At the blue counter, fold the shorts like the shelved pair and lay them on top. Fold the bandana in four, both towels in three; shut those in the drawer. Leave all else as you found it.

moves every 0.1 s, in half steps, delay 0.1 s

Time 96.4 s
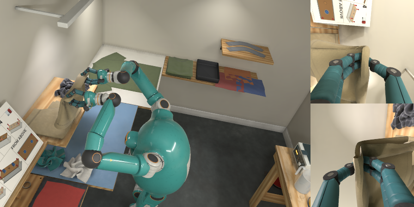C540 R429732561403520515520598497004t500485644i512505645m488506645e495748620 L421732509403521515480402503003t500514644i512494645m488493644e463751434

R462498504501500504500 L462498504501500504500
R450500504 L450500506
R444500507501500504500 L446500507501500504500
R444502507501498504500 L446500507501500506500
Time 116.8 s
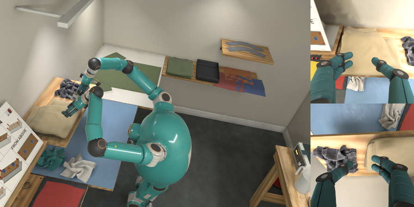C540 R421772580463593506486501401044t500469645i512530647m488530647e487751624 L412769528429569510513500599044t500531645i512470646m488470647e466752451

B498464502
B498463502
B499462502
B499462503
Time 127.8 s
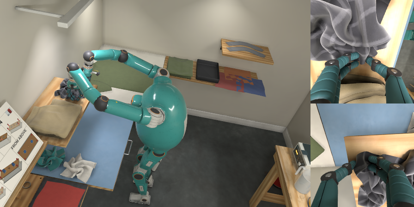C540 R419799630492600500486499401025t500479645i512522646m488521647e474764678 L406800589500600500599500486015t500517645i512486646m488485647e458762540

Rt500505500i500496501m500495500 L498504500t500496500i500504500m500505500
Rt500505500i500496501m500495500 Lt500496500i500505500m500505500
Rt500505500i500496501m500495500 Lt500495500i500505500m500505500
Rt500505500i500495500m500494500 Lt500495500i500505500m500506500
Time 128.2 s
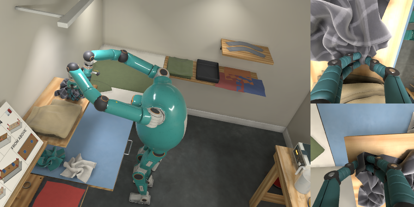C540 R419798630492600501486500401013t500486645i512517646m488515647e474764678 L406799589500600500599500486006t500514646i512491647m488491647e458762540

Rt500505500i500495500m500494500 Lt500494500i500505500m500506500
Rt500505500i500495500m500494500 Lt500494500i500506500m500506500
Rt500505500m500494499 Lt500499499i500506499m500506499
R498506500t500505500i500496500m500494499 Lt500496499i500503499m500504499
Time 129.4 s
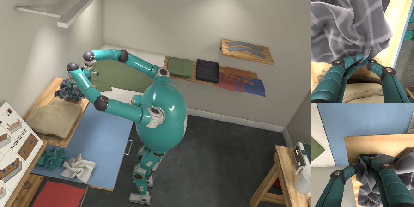C540 R419798630492600501486500401000t500494646i512506647m488504648e474764678 L406799589500600500599500486000t500510646i512497645m488498647e458762540

Rt500526485i500482491m500479489 L498504498
R498504500 Li500516492
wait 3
R498506500 L500506500
hold
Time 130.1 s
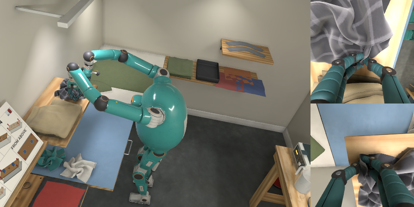C540 R419798630492600501486500401000t500496646i512505646m488503647e474764678 L406799589500600500599500486000t500510646i512497645m488498647e458762540

hold
hold
L498508500
hold
L498506498
hold
hold
hold
R498504500
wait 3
L498504500
hold
hold
L500506498
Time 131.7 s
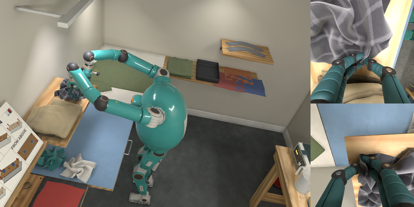C540 R419798630492600501486500401000t500496646i512505646m488503647e474764678 L406799589500600500599500486000t500510646i512497645m488498647e458762540

hold
R498506500 L498506500
L498506500
hold
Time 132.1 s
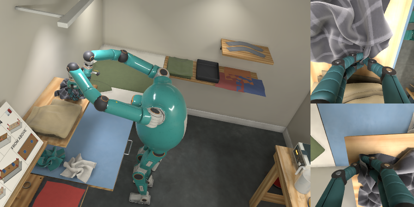C540 R419799630492600501486500401000t500496646i512505646m488503647e474764678 L406799589500600500599500486000t500510646i512497645m488498647e458762540

hold
hold
hold
R498504500
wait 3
R501498506500506500500 L502498500500500502500
R504488512499514504500 L504490499501500506500
R507476519499522506500 L508476499501500510500
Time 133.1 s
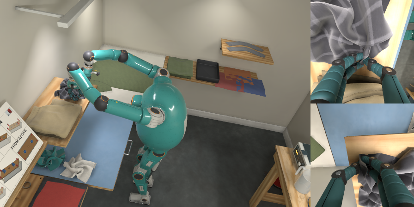C540 R419798631493600501484500401000t500497646i512505646m488503647e474764679 L407799589500600500599500486000t500510646i512497645m488498647e458762539

R510466525499526508500 L512466500502500512500
R510464527497528509500 L514464500502500512500
R510466527497530509500e519472530 L514464498502500512500
R510468525497528509500e523464529 L512464498502500512500
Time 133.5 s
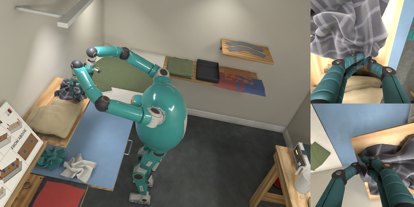C540 R420792636487599502466497406000t500497645i512505646m488502647e477760684 L409793589491600501599509486000t500509646i512498645m488498646e460758535

R512470523495526509500e522470527 L514468500501500510500
R513472520493526509500 L516472500502500512500
R513476516492528511500 L516476500502500512500
R511482517492528513500 L514482498502500512500
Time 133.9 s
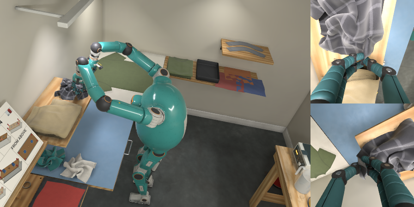C540 R423784641480598501448491415000t500497645i512506646m488502647e482754691 L412785589482598503597518486000t500509646i512498645m488498646e463754531

R511478519492528513500 L512478498502500514500
R513474518492526513500 L514474498502500514500
R515472518492526513500 L518474499502500512500
R515472518492528513500 L518474499502500512500
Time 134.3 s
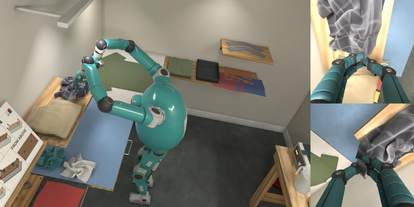C540 R425779644470595501433479429000t500497645i512506647m488501647e486752698 L415780589472596504595528486000t500509646i512498645m488498646e465752527

R515474518492528513500 L518474499502500514500
R513476518492528511500 L516474498502500514500
R513474518492528511500 L516474498502500514500
R515474518492526513500 L516474500502500514500
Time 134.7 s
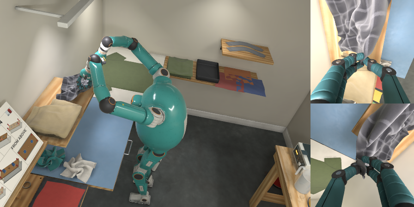C540 R429773648461592502422468446000t500497645i512506647m488500646e491749703 L418774588462592505592538487000t500509646i512498645m488498646e468749523

R515474518492526513500 L518474499502500514500
R515472518492528513500 L518474499502500514500
R515474516492528513500e524482514 L516476498502500512500
R510480515494522511500 L512480498501500510500
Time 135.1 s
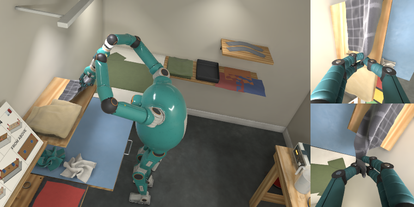C540 R432766653451587505416455468000t500497645i512506647m488500646e497745708 L422767588451587507586549488000t500509646i512498645m488498646e472746519

R508486511495514507500 L510486499501500508500
R503492506498508502500 L504492499
hold
R498502500500500500500
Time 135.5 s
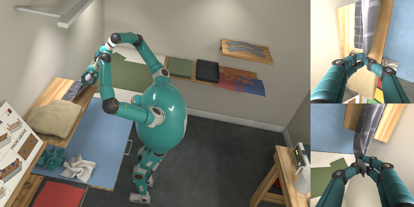C540 R433764655448585508416451477000t500497645i512506647m488500646e498744709 L424764588447585507584553488000t500509646i512498645m488498646e473745519

R500500500
hold
hold
hold
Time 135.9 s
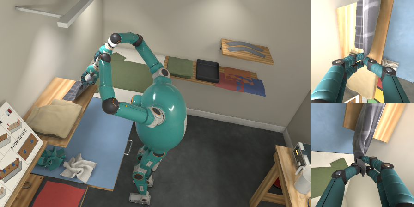C540 R433764655448585507416451477000t500497645i512506647m488500646e498744709 L424764588447585507584553488000t500509646i512498645m488498646e473745519

hold
hold
hold
hold
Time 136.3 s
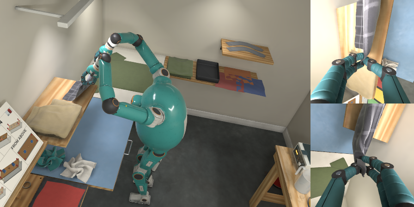C540 R433764655448585507416451477000t500497645i512506647m488500646e498744709 L424764588447585507584553488000t500509646i512498645m488498646e473745519

hold
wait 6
B498499500
B490494500
B480486500
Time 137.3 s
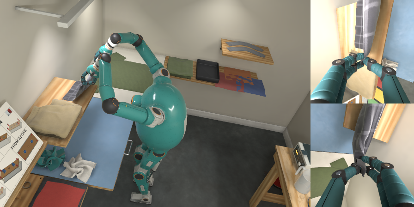C540 R434764655448585507416451477000t500497645i512506647m488500646e500744710 L424765588448585507584553488000t500509646i512498645m488498646e474746519

B470478500
B461473500
B456469500
B455468500
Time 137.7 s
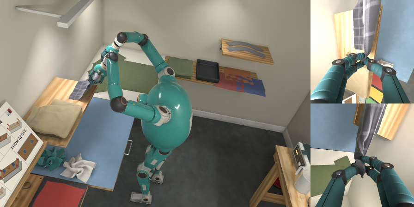C540 R449764663448585507416451477000t500497645i512506647m488500646e517744718 L440764596448585507584553488000t500509646i512498645m488498646e492745528

B457470500
B461473500
B468478500
B478485500
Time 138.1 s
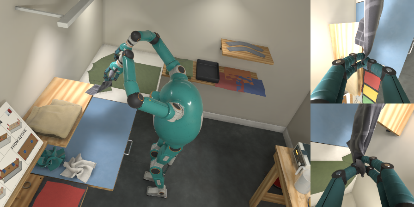C540 R468764672448585507416451477000t500497645i512506647m488500646e532744726 L458764605447585507584553488000t500509646i512498645m488498646e507746536

B489492500
hold
hold
hold
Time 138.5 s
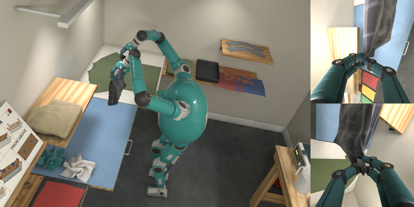C540 R475764676448585507416451477000t500497645i512506647m488500646e539744730 L466764609447585507584553488000t500509646i512498645m488498646e514746539

hold
hold
hold
hold
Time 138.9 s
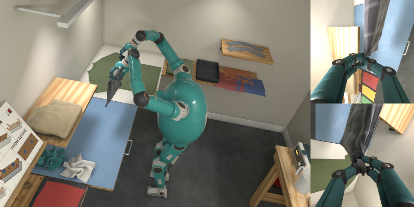C540 R474764675448585507416451477000t500497645i512506647m488500646e539744729 L465764608447585507584553488000t500509646i512498645m488498646e513745539

hold
hold
hold
R496510501500500498500e486514502 L496510501500500498500e488514504
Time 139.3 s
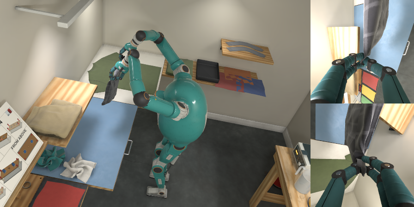C540 R474764675448585507416451477000t500497645i512506647m488500646e539744729 L465764608448585507584553488000t500509646i512498645m488498646e513746539

R488532502499500496500e460546506 L488532502499500496500e466540503
R484552502499500496500e437578510 L484554502499500496500e446568504
R490558501500500498500e433590510 L490556500500500498500e442578505
R500550500e442586507 L500550500e450576504
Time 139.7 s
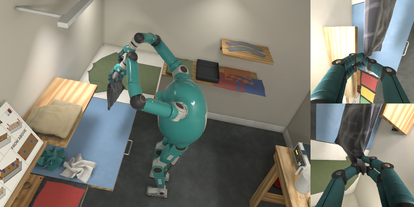C540 R472771675450587507415453477000t500497645i512506647m488500646e531754731 L463772609450586507585551488000t500509646i512498645m488498646e507754540

R508538501e452574501 L508538499e459568508
R510530499e463560497 L510530499e465562509
R508530499500502502500e475546498 L508530499500500502500e471556510
R506528499e488534500 L506528499e475552512
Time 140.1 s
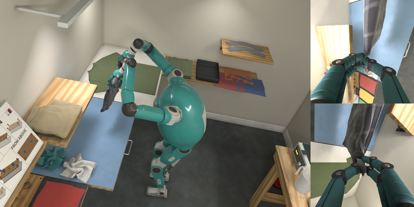C540 R472782676450586507415453477000t500497645i512506647m488500646e520771731 L463782609450586507585551488000t500509646i512498645m488498646e497770541

R506520499502500502500e492528499 L508520499500500502500e482542513
R508502499503500504500i500481490 L508502499501500504500
R508494499 L506494499
hold
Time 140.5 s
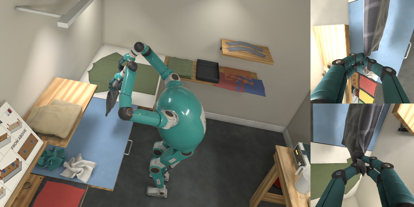C540 R474786675448585508416451477000t500497645i512506647m488500646e518777731 L464786608448585508584553488000t500509646i512498645m488498646e493778543

hold
hold
hold
E500509
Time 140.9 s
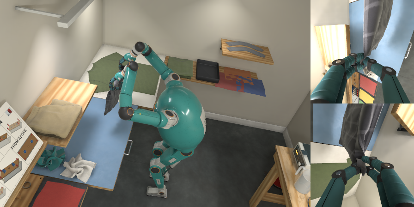C540 R474785675448585508416451477000t500497645i512506647m488500646e518776731 L465785608448585508584553488000t500509646i512498645m488498646e493778543

E500528
E500546
E500548
E500533
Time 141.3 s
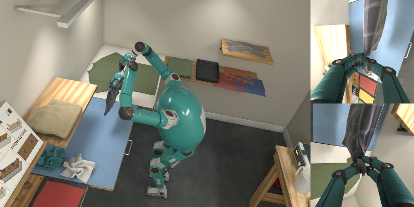C540 R474785675448585508416451477000t500497645i512506647m488500646e518776731 L465785608448585508584553488000t500509646i512498645m488498646e493778543

hold
hold
hold
hold
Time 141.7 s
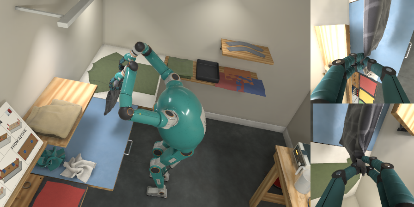C540 R474785675448585508416451477000t500497645i512506647m488500646e518776731 L465785608448585508584553488000t500509646i512498645m488498646e493778543

hold
hold
hold
R496508501 L496510501
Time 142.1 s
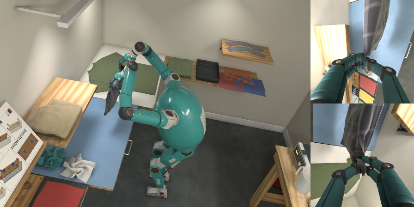C540 R474785675448585508416451477000t500497645i512506647m488500646e518777731 L465785608448585508584553488000t500509646i512498645m488498646e493778543

R490516501e507502509 L492522501e504502489
R484526502498500500500e514498514 L486534502e509500482
R484530502e515498516 L482540503e509502480
R482532503e514496514 L482544503e509502480
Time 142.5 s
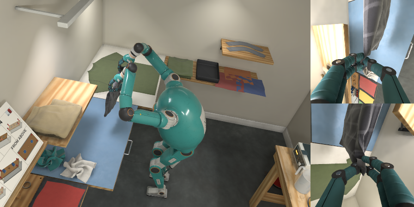C540 R472789675448585507416451477000t500497645i512506647m488500646e520777734 L462791609448585507584553488000t500509646i512498645m488498646e495778540

R480534503e514496514 L480548503e509502482
R480536503e512498510 L480548503500500500500e506502485
R482534503e503506510 L480546503e500510490
R480534503e497514507 L480544503e495516495
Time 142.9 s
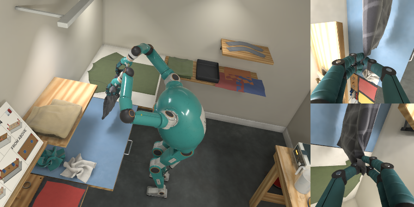C540 R468797676448585507416451477000t500497645i512506647m488500646e523776736 L458801609447585507584553488000t500509646i512498645m488498646e496779537

R478536503500500502500 L478546503
R476534502 L476544504
R476532502 L476542504
R474532502 L475542506
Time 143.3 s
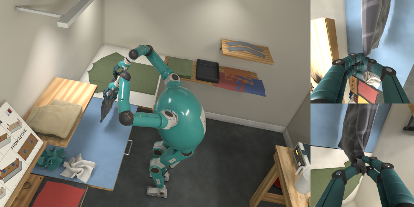C540 R463804677447585507416450477000t500497645i512506647m488500646e521780737 L453811610448585507584553488000t500509646i512498645m488498646e494784536

R472532504 L473540506
R470532504 L470540504
R470532504 L470540504
R474534504 L474542504
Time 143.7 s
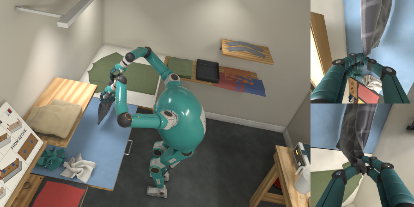C540 R457810677447585507416450477000t500497645i512506647m488500646e519783737 L448819611448585507584553488000t500509646i512498645m488498646e492788536

R478536501498500498500 L476544504
R484542500497500496500 L482544503500500498500
R492546501499500496500 L492546501499500494500
R506546499499500494500 L506546499499500494500
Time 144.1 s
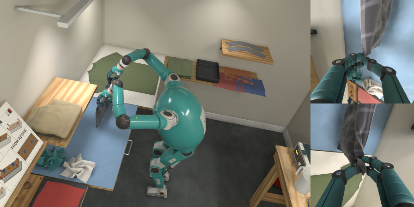C540 R452818678449586506416451478000t500497645i512506647m488500646e517788737 L443828612448585507584552488000t500509646i512498645m488498646e490792537

R518542497499500494500e501508504 L518544497499500494500
R526540496499500494500 L526540496499500494500
R530536496499500492500 L530538496499500492500
R532538495499500492500 L532538495499500492500
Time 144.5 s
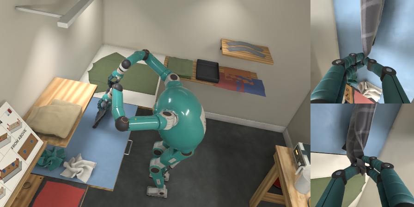C540 R455828677452588506414455478000t500497645i512506647m488500646e517791738 L446838611452588506587548487000t500509646i512498645m488498646e490796536

R530534497499500494500 L530534496499500494500
R520520499 L518520497
R508506499
hold
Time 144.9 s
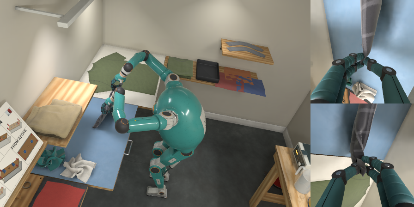C540 R461835677456590506412458478000t500497645i512507647m488500646e518793740 L452845611456590506589544487000t500509646i512498645m488498646e490799534

hold
hold
hold
L500498500
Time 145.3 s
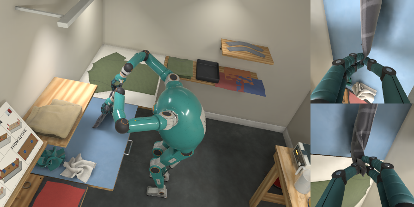C540 R461835676456590506412458478000t500497645i512507647m488500646e518793740 L452845611456590506589544487000t500509646i512498645m488498646e490799534

R498498500
hold
hold
hold
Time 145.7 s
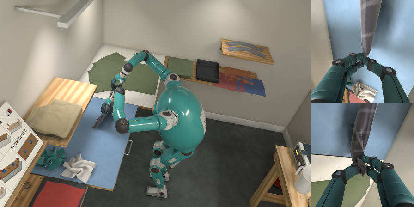C540 R461835676456590506412458478000t500497645i512507647m488500646e518793740 L452844611456590506589544487000t500509646i512498645m488498646e490798534

R516516498499502496500 L514514498499500496500
R532532497501502492500 L528528498501500494500
R536538497501500492500 L532534495501500492500
R534536497499500492500 L532532495499500492500
